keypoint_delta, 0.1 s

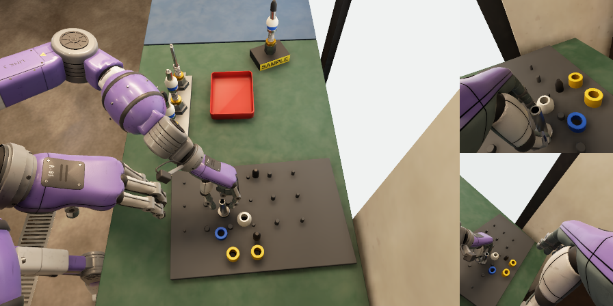R -175 424 175, 0 100 0, 98 0 18, 96, tips 15 -12 123, 21 106 124, 4 106 125, -13 107 122. L -47 750 301, 3 94 -34, -100 3 0, 18, tips 15 -24 125, 15 -70 125, 6 -44 74, -10 -41 66. Base. Camera 806, -3 86 51, 100 4 0

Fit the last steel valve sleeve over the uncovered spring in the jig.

R500500500 L500500500504501500495501500t500496499i500502500m500500500r500500500 B500500500
